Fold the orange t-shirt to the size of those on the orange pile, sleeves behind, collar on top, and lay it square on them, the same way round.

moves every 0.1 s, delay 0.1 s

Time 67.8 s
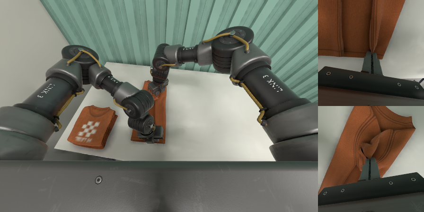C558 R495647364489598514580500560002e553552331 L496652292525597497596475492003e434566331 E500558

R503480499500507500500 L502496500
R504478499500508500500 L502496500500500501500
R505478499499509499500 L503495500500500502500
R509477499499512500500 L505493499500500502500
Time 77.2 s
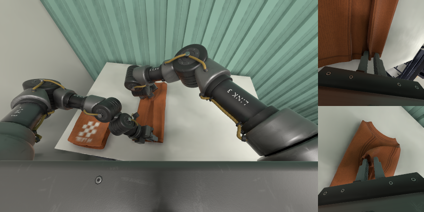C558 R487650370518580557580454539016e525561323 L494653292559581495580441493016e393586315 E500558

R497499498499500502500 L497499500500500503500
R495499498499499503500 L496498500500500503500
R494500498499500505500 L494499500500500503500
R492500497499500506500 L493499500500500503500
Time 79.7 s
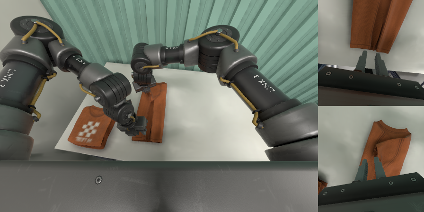C558 R479635361493592539594492534033e541551329 L477636296521598499598479496034e417547331 E500558

R517497486495512502500e508491503 L486499501497489500500
R519497483495515502500e508484502 L485498502497486500500e487499496
R521496482495517503500e509481501 L484498501497485500500e478496495
R521497480494517503500e511483501 L485498501496485499500e484482494
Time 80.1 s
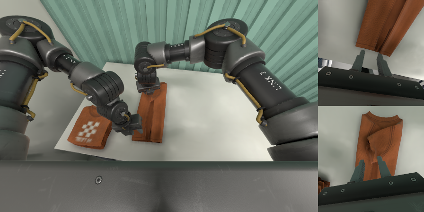C558 R487633355497594534599497516034e545546330 L471635296521598498597480513034e409545329 E500558

R520497479494517504500e511485502 L486499502496485499500e494464494
R518499478495517504500e510487501 L488500501497485500500e505456496
R518498478495517504500e510486500 L490498501497484500500e508460496
R516499477495517504500e509485500 L492498501496484500500e509467495
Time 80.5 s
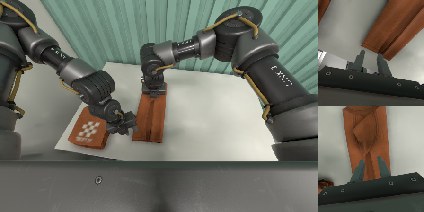C558 R493633347499596529600503495034e548542330 L466635297522598498593480532034e408535327 E500558

R515499476494517505500e510485500 L493499501496484500500e509474496
R514500475494517505500e512490500 L494500500496484500500e508482497
R514500473494517506500e516497502 L496500500496484499500e504488497
R515501471495518507500 L497500500496484499500e503491498
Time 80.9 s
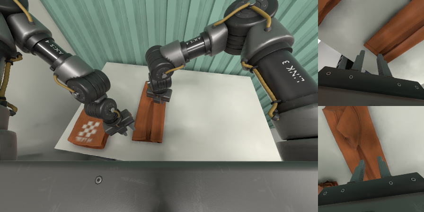C558 R500632336498598521594509469034e554536330 L464635297523597498581482556034e412523326 E500558

R514501470495518507500 L497501500496483500500
R513501469494518508500 L497501500496483500500
R511501469493518508500 L497502500496483500500
R509502470493518508500 L497502500496484500500
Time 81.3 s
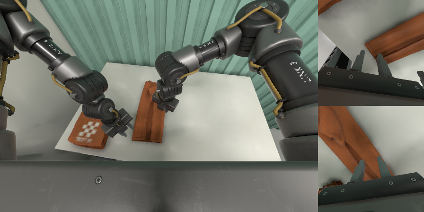C558 R505633326492598516584515448034e560539331 L462636297523597498568485572034e412522326 E500558

R506502472494517507500 L498502500496485500500
R505502473494517506500 L499501500496486500500e491507499
R501502475494517505500 L500502499496486500500e488512500
R498503477494517505500 L501502499497487500500e489515501
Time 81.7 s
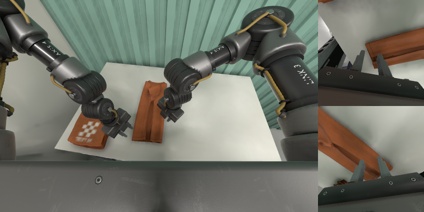C558 R507634314486598511567517428034e566542331 L462636297524597498551489585034e410523325 E500558

R495504478494518504500 L502503499497487500500e492515502
R495505478493518504500 L504504500497487500500e494516502
R493505479493518504500 L505505500497488501500e497517503
R493506480494518504500 L506505500497489501500e498518503
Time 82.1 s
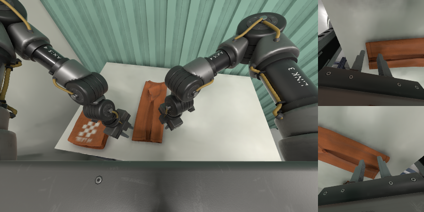C558 R505635305482598506544513411034e565546332 L463638297524597498533494594034e406531326 E500558

R492507482494517503500 L507505499498489500500e500518503
R492508484494516503500 L506506499498490500500e502516503
R492507486495514502500 L505506499498492500500e503513503
R494507488496513502500 L505505500498493500500e501513502
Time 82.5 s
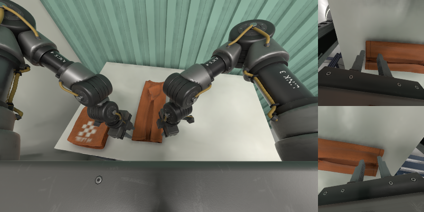C558 R502638299479598503524508403034e562549332 L465639297524597498521497598034e406536327 E500558

R494507492497511502500 L504506499499495500500
R495508494497510501500 L503507499499496500500
R495508495498509501500 L503506500499497500500
R496508495498508501500 L502507500499497500500
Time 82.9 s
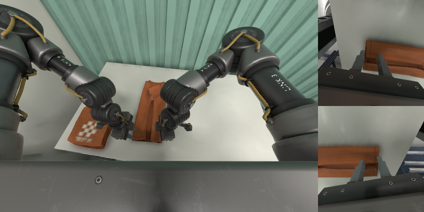C558 R500641296478597502509504400034e559553332 L467642296524597498514499599034e407540328 E500558

R497508496498508501500 L502507500500497500500
R497509497498507501500 L502507499500498500500e500512501
R497509497499506501500 L502508499500498500500e498515500
R496510498499506500500 L501508500e495517500
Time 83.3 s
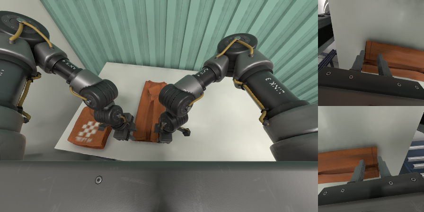C558 R498644294476597502498501400034e558558331 L468645296524597498511499599034e407544328 E500558

R496509498499505500500 L501508500499499500500e495515499
R497508499499504500500 L501507500500499500500
R499507499 L500507500
R499505500 L500504500
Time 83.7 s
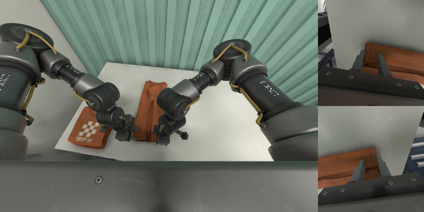C558 R497648293477597502491500400034e557562331 L468648296524597498509499600034e406551328 E500558

R499503500 L500503500
hold
hold
hold
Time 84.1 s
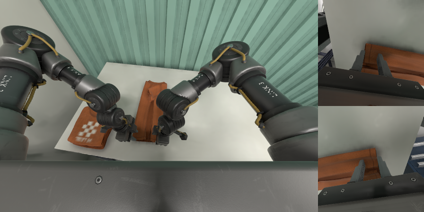C558 R497649293477597502491500400034e556563331 L468649296524597498509499600034e406552328 E500558

hold
R501504501 L500503500
R501508502 L500507500
R501511503500501500500 L500511501
R501510503 L500510501
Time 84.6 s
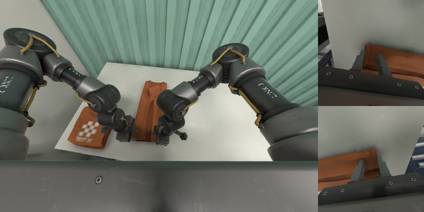C558 R497652294476597502491500400034e557565330 L468652297524597498509499600034e405554328 E500558

R501507501 L500506501
hold
hold
hold
L501501500
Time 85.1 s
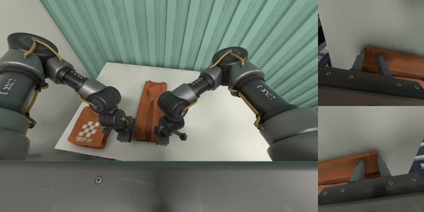C558 R497654294477597502491500400034e558567330 L468653297524597498509499600034e405556328 E500558

R500501500 L501502500
R499502500 L501502499
R499503500 L500502499
R499503500 L500503500
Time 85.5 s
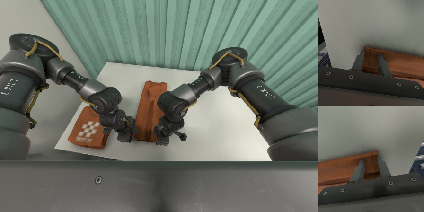C558 R497654294476597502491500400034e558567330 L468654297524597498509499600034e405556328 E500558

R500503500 L501503500
R500503500 L501503500
R500502500
hold
hold
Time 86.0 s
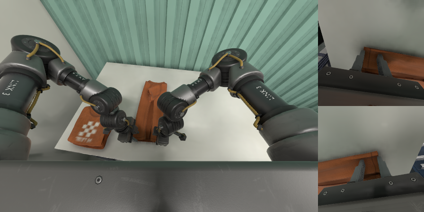C558 R497655295476597502491500400034e558568330 L468655297524597498509499600034e405557328 E500558

R500502500500500500493 L500502500499500500493
hold
hold
R500502500500500500493 L501503500500500500493
hold
